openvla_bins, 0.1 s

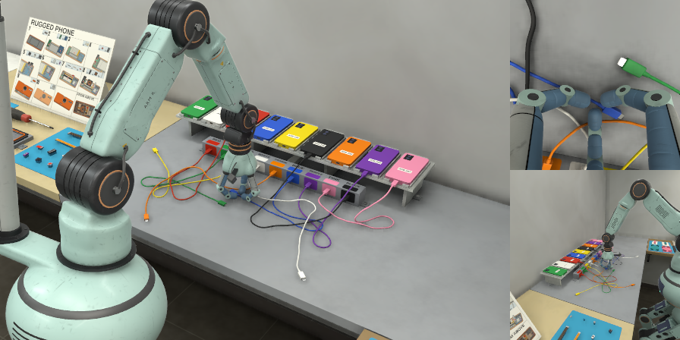R -40 75 1818, 0 85 52, -74 -35 57, 15, tips 0 -15 131, 13 9 132, -14 8 132. Base. Camera 1019, 0 -85 -53

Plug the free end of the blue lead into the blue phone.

128 128 128 128 128 128 20 128 127 128 126 127 128 130 127 128 128 128 128
